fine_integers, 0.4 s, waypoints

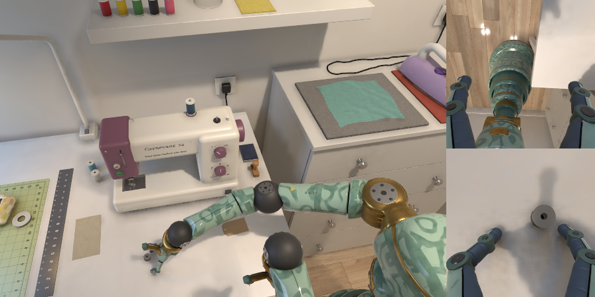R 632 -252 10, 54 -1 -84, -1 -100 1, 50, tips 0 -22 97, 0 39 98. L 356 -53 220, 0 0 -100, 0 -100 0, 83, tips 0 50 96, 0 -49 97. Camera 508 168 922, -13 -67 -73, -98 19 0
63197,-25235,1040,30003,-153,8893,5039,0,-2242,9675,0,3887,9781,35584,-5291,22040,-31396,8,66,8320,0,4966,9636,0,-4933,9671

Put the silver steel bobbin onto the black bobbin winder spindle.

63143,-25220,1022,30077,-172,8973,212,0,54,8780,0,326,9277,35533,-5302,22096,-31400,15,23,8320,0,4966,9636,0,-4933,9671
